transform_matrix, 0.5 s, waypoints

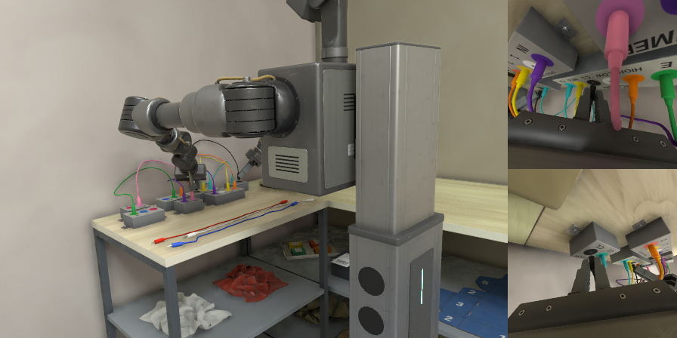R 729 -244 67, 39 60 -70, -84 54 0, 10. L 719 -6 67, 55 -50 -67, 68 74 0, 10. Base. Camera -517 761 380, 74 -64 -18, -66 -75 -5
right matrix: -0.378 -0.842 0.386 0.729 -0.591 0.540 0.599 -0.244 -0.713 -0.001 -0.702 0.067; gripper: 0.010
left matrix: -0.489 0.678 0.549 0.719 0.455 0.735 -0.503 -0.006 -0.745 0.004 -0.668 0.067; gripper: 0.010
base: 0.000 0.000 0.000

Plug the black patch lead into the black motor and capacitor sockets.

right matrix: -0.389 -0.840 0.380 0.729 -0.591 0.543 0.596 -0.244 -0.707 0.007 -0.707 0.045; gripper: 0.000
left matrix: -0.489 0.681 0.544 0.719 0.459 0.732 -0.504 -0.006 -0.742 0.003 -0.671 0.047; gripper: 0.000
